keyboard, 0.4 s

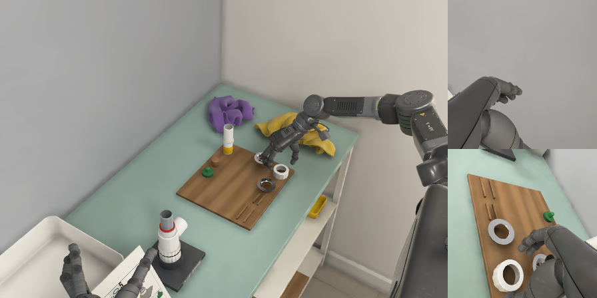R 204 1082 1154, 0 100 -1, -97 0 -26, 65, tips 15 8 124, 24 86 125, 6 88 125, -10 40 65, -21 39 59. L -160 621 454, 2 -17 98, 100 1 -2, 96, tips 15 12 123, 21 -106 124, 4 -106 125, -13 -107 122, -28 -104 102. Base. Camera 1142, 1 66 75, 100 -2 0

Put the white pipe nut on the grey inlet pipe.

R> a1 f23 thumb 0 -1 0 little 0 0 1
